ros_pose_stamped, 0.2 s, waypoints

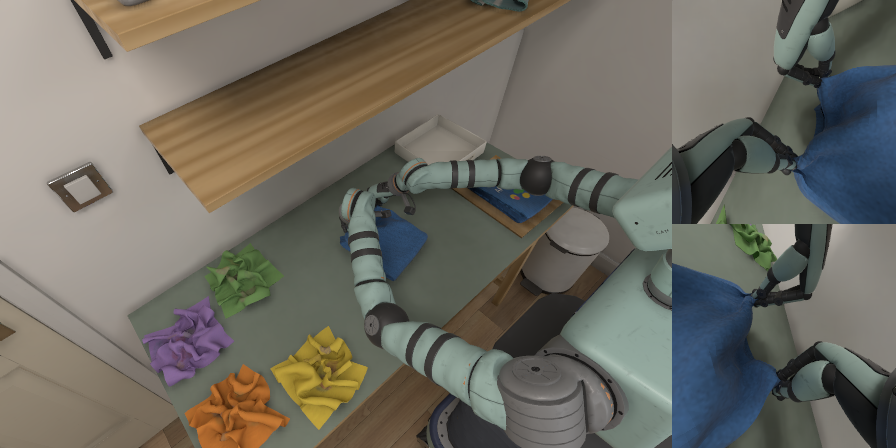R 680 -21 843, 18 -16 -97, 81 59 5, 0, tips 11 38 104, 19 44 106, 3 36 104. L 667 105 848, -5 11 -99, -94 33 8, 0, tips 14 -39 105, 19 -44 106, 3 -39 105. Base. Camera 127 509 1720, 52 -35 -78, -63 -78 -7
right_pose: {position: {x: 0.6801, y: -0.0212, z: 0.8432}, orientation: {x: 0.453, y: 0.883, z: -0.030, w: 0.118}}
right_gripper: {position: 0.0000}
right_thumb: {thumb_x: 0.0109, thumb_y: 0.0383, thumb_z: 0.1042}
right_index: {index_x: 0.0188, index_y: 0.0442, index_z: 0.1061}
right_middle: {middle_x: 0.0034, middle_y: 0.0364, middle_z: 0.1044}
left_pose: {position: {x: 0.6666, y: 0.1054, z: 0.8478}, orientation: {x: -0.577, y: 0.814, z: 0.060, w: 0.014}}
left_gripper: {position: 0.0000}
left_thumb: {thumb_x: 0.0138, thumb_y: -0.0394, thumb_z: 0.1046}
left_index: {index_x: 0.0193, index_y: -0.0439, index_z: 0.1061}
left_middle: {middle_x: 0.0034, middle_y: -0.0386, middle_z: 0.1053}
base: {forward: 0.0000, left: 0.0000, turn_left: 0.000}

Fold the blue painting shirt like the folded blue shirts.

right_pose: {position: {x: 0.6828, y: -0.0259, z: 0.8353}, orientation: {x: 0.453, y: 0.883, z: -0.031, w: 0.119}}
right_gripper: {position: 0.0001}
right_thumb: {thumb_x: 0.0180, thumb_y: 0.0724, thumb_z: 0.0828}
right_index: {index_x: 0.0156, index_y: 0.0196, index_z: 0.0925}
right_middle: {middle_x: 0.0051, middle_y: 0.0264, middle_z: 0.0977}
left_pose: {position: {x: 0.6688, y: 0.1136, z: 0.8389}, orientation: {x: -0.576, y: 0.814, z: 0.065, w: 0.009}}
left_thumb: {thumb_x: 0.0185, thumb_y: -0.0749, thumb_z: 0.0821}
left_index: {index_x: 0.0136, index_y: -0.0163, index_z: 0.0901}
left_middle: {middle_x: 0.0049, middle_y: -0.0256, middle_z: 0.0969}
base: {forward: 0.0001, left: 0.0000, turn_left: 0.000}
